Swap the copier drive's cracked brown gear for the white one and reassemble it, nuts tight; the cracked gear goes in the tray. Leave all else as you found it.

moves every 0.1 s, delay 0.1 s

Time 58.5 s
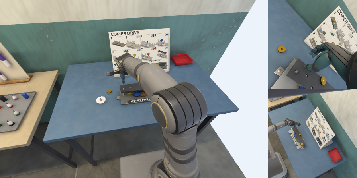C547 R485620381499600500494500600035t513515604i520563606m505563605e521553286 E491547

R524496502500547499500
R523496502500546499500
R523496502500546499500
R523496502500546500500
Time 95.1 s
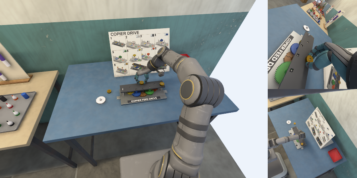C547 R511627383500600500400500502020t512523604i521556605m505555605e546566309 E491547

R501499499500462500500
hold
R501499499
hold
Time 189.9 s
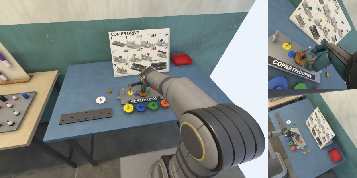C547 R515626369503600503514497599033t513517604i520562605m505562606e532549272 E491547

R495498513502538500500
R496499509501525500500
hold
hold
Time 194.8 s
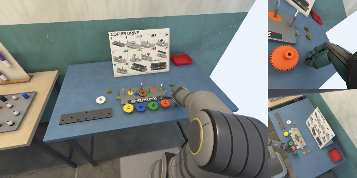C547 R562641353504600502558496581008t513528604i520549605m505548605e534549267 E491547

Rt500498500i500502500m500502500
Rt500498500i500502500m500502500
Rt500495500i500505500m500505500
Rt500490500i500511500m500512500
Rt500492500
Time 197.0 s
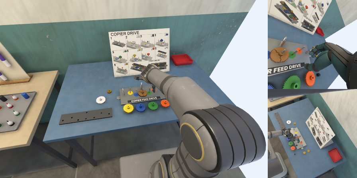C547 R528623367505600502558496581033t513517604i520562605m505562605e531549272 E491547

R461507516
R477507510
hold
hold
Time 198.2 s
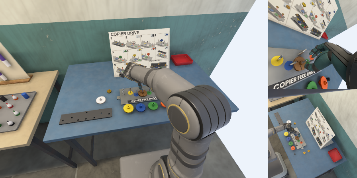C547 R513625373504600502558496581033t513517604i520562605m505562605e529551283 E491547

R501534501i500496500m500496500
R500532501t500504500i500497500m500496500
R501522500t500503500i500497500m500496500
R501513500t500503500i500497500m500496500
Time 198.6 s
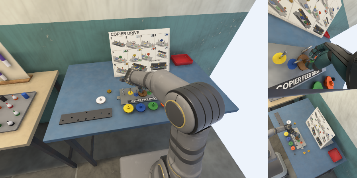C547 R513634373505600502558496581023t513522604i520558605m505557605e528552286 E491547

Rt500503500i500497500m500496500
Rt500503500i500497500m500496500
Rt500503500i500497500m500496500
Rt500503500i500496500m500496500
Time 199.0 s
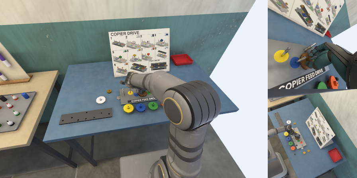C547 R513637373504600502558496581016t513525604i520554605m505553605e528553288 E491547

Rt500503500m500496500
R500498500t500504500i500496500
R500491500t500499500i500496500m500501500
R500481500t500502499i500501500m500499499
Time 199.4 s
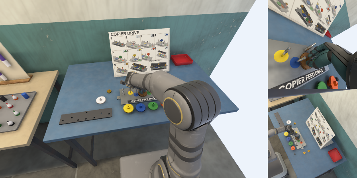C547 R513637373504600502558496581010t513527605i520551605m505549605e528553288 E491547

R501472501t500506498i499500499m500497498
R501468500500499500500t500509497i499499499m500495498
R501466500500498500500t500506499m500496499
R502465502500495500500t500506498i500497499
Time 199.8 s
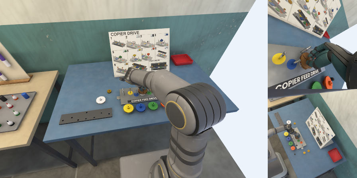C547 R513630373504600502558496582009t513528604i520551605m506549605e529552284 E491547

R513467509500491500500
R525472518500486500500t500507498
R540483527500481500500m499496498
R548493534500477500500
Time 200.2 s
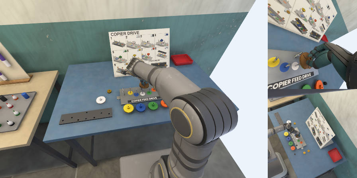C547 R516619375504600503550496586009t513529604i520550605m506549605e530551280 E491547

R554502537500474500500i499497499
R556505538500473500500i499496499
R557505538501472500500t500508498e526510528
R557504539501472499500t500509498i499495499m500496499
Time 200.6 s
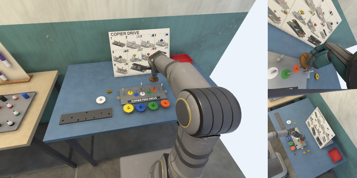C547 R532618386503600503525497597008t513529604i520551605m505548605e534551284 E491547

R557502539501472500500t500509497
R557501538501473500500m500495498
R555500537501475500500
R552499535501478500500
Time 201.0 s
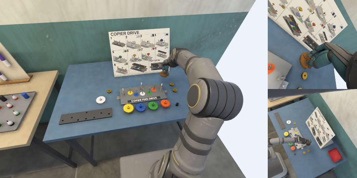C547 R551619399502600503495497600007t513530604i520551605m505548605e546557295 E491547

R543499530501483500500
R533499522501488500500i499494498
R519499513
R509499506
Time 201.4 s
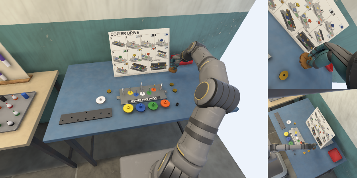C547 R566619409501600504473496596007t513530604i520551605m505547605e558569307 E491547

hold
hold
hold
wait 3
R499500500
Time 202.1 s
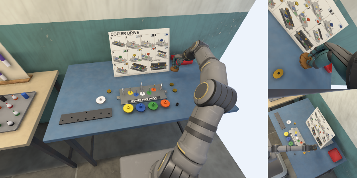C547 R568619411501600505471495596007t513530604i520551605m505547605e559571308 E491547

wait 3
R500499499
R500496499e501495499
R500489500e501489499
R500481500e501481500
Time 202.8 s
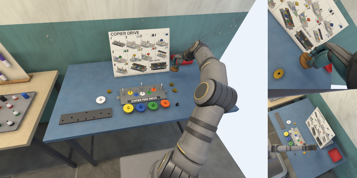C547 R568619411501600505471495596007t513530604i520551605m505547605e559571308 E491547

R500473500i499493498m500497499e500475500
R500466500e499472500
R500465500e499471500
R500468500e499472500
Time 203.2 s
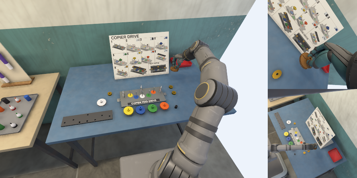C547 R568618411501600505471495596007t513530604i520550605m505547605e559571308 E491547

R500472500e500473500
R500473500e500474500
R500474501e500474500
R500473500e500473500
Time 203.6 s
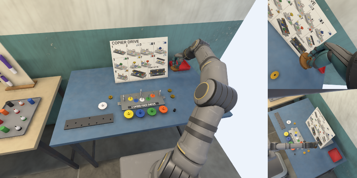C547 R568617411501600505471495596007t512529604i520550605m505547605e559571308 E491547

R500474500e500473500
R500474500e500473500
R500474500t502509498e500473500
R500478500e501473500
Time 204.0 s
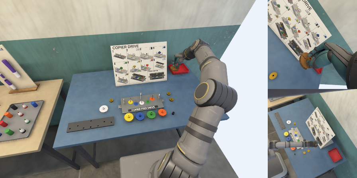C547 R568617411501600505471495596007t512529604i520550605m505547605e559571308 E491547

R500484500e501478500
hold
hold
hold
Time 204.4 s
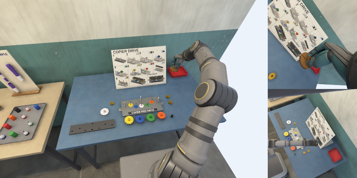C547 R568619411501600505471495596007t513529604i520550605m505547605e559571308 E491547

hold
hold
B502498500
B508492501
B519483501
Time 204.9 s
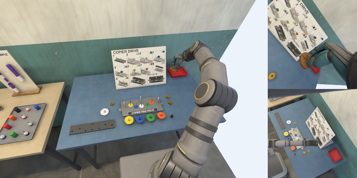C547 R568619411501600505471495596007t513529604i520550605m505547605e560571308 E491547

Ri498493497m500498499 B530473502
B539465503
B545459504
B549456503
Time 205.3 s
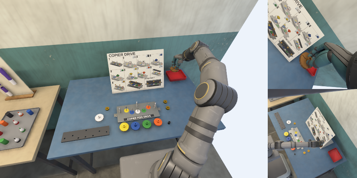C547 R568619411501600505471495596007t513529604i520550605m505547605e558571306 E491547

B549456503
B547458503
B542462503
B536468503
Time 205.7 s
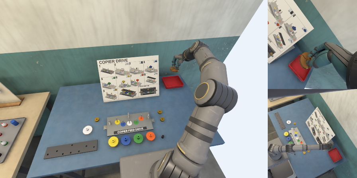C547 R568619411501600505471496596007t513529604i520550605m505547605e558571305 E491547

B526476502
B516486501
hold
hold
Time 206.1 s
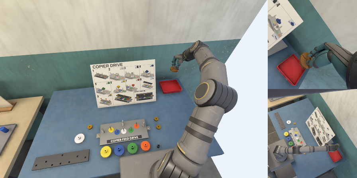C547 R567620411501600505471496596007t513529604i520550605m505547605e559571307 E491547

hold
hold
hold
hold
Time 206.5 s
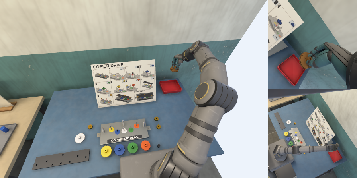C547 R568619411501600505471495596007t513529604i520550605m505547605e559571308 E491547

hold
R502511502500502500500
R504523506500504500500
R507542510500507500500
R508554513500510500500
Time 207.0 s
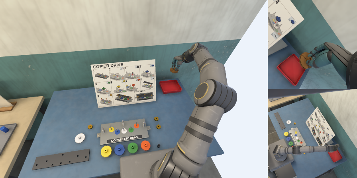C547 R568623412501600505473495596007t513529604i520550605m505547605e560572309 E491547

R510563514500512500500
R510565515500514500500
R509566514500514499500
R507563511500513499500
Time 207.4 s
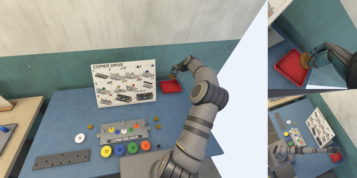C547 R572643416501600504487496599007t513529604i520550605m505547605e560578314 E491547

R504554507501510499500
R503541503501507500500
R501524501m500499500
hold
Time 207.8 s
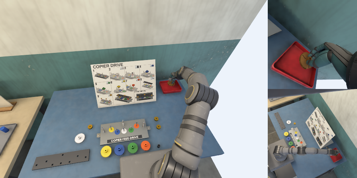C547 R573661419502600505498495600007t513529604i520550605m505547605e559585319 E491547

hold
hold
hold
R500507500
R500516500
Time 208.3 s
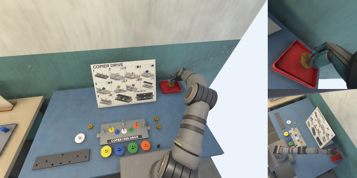C547 R573663419502600505499495600007t513529604i520550605m505547605e559587320 E491547

R500523500
R500523500
R500519500
R500514500
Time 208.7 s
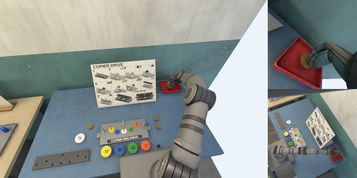C547 R573669419502600505499495600007t513529604i520550605m505547605e560590321 E491547

hold
hold
hold
hold
hold
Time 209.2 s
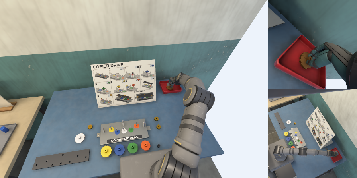C547 R573672419502600505499495600007t513529604i520550605m505547605e561592322 E491547

R500500500500502500500t500505499i499496499
R501500500500504500500t501500500i500499500m500499500
Rt500499500i500501500m500501500
Rt500498500i500502500m500502500
R500500500t500498500i500502500m500503500
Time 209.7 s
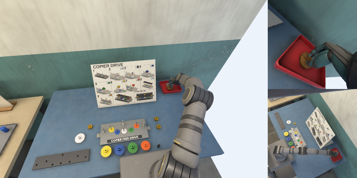C547 R573672419502600505502495600009t513528605i520551605m505548605e560591322 E491547

R499496500t500497500i500503500m500504500
R499486500t500492500i500508500m500510500
R500472500500501500500t500490500i500510500m500512500
R500454500500506500500i500507500
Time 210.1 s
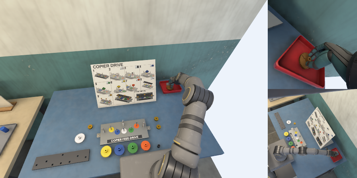C547 R573670419502600505502495600021t513523605i520557605m505555605e559590322 E491547

R500441499500513500500
R500431497500520500500
R500428494500525500500
R501427490499528500500
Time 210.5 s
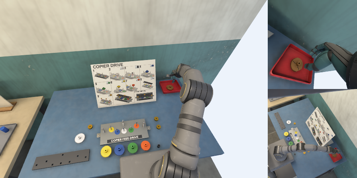C547 R573651418503600504517495598033t513517605i520562605m505562605e553581319 E491547

R502429484499530500500
R504433475499531500500
R506440465500531499500
R508456451500530499500
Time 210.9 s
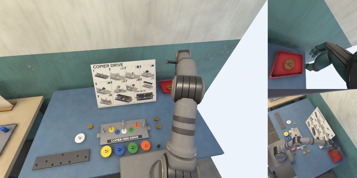C547 R574628412504600503548496587033t513516605i520562605m505562605e541570314 E491547

R509473440500528499500
R507488431499524500500
R501497429499519500500
R488500431499512500500
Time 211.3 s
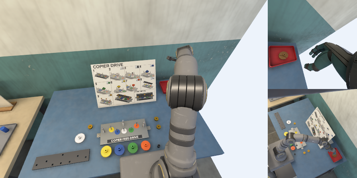C547 R577619393505600502573495568033t513516605i520562605m505562605e532559302 E491547

R473502437
R455502449
R442502462
R433502476
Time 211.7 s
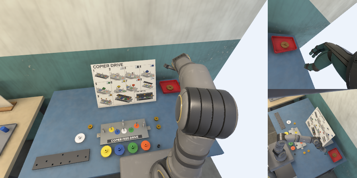C547 R567619374505600502578495562033t513516605i520562605m505562605e532551282 E491547

R429501485
R427501490
R427500492
R427501493
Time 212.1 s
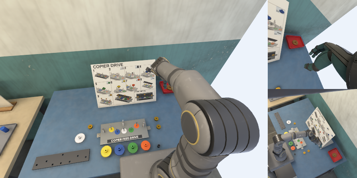C547 R544619368506600502578495563033t513516605i520562605m505562605e533550275 E491547

R428500493
R427501493
R428500493
R427500492
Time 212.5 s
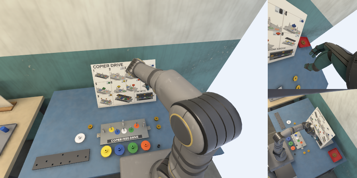C547 R520619366506600501578495563033t513516605i520562605m505562605e529550277 E491547

R428500492
R428500492
R428501493
R428501493
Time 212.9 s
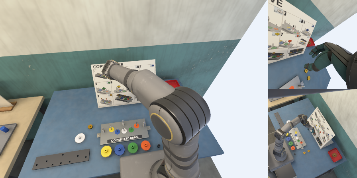C547 R496619363506600501578495563033t513516605i520562605m505562605e520552281 E491547

R429501493
R430500493
R432500493
R443500494
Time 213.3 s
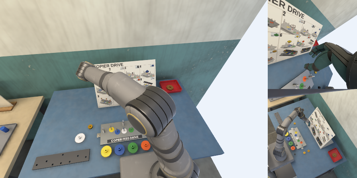C547 R473619361506600501578495563033t513516605i520562605m505562605e508558287 E491547

R457500495
R476500498
R489499499
hold
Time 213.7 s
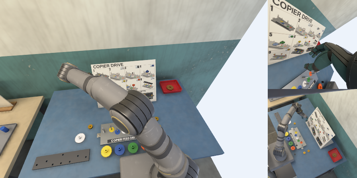C547 R459619359506600501578495563033t513516605i520562605m505562605e499565291 E491547

hold
hold
R502500501
B498502500
B491508500
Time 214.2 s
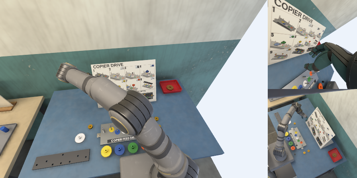C547 R458619359506600501578495563033t513516605i520562605m505562605e498565291 E491547

B480517500
B469527499
R499499497500500500500 B460535499
B454541499
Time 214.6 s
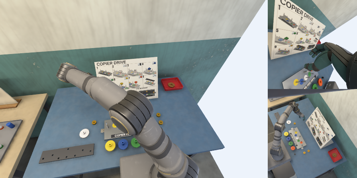C547 R458620359505600501578495563033t513516605i520562605m505562605e499565293 E491547

B450544499
B450544499
R501499500 B451543499
B455539500
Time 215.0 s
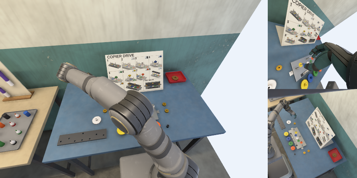C547 R458619359506600501578495563033t513516605i520562605m505562605e500565294 E491547

B461534500
B470526500
B481517499
B491508500
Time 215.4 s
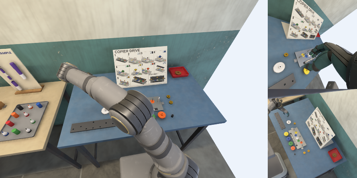C546 R459619359506600501578495563033t513516605i520562605m505562605e499565293 E491547

hold
hold
hold
hold
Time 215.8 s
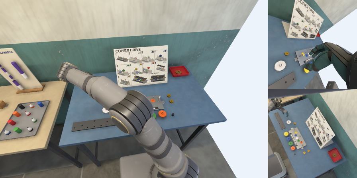C547 R458619359505600501578495563033t513516605i520562605m505562605e498565291 E491547

hold
R501503501e500504500
R502509501e500510500
R502518501e500519500
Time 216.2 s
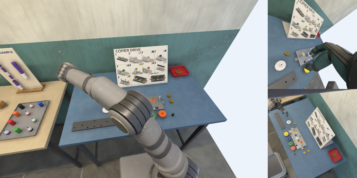C547 R458619359505600501578495563033t513516605i520562605m505562605e498565291 E491547

R501526500e500525500
R501533500e500528500
R501532500e500528500
R501531501e500528500
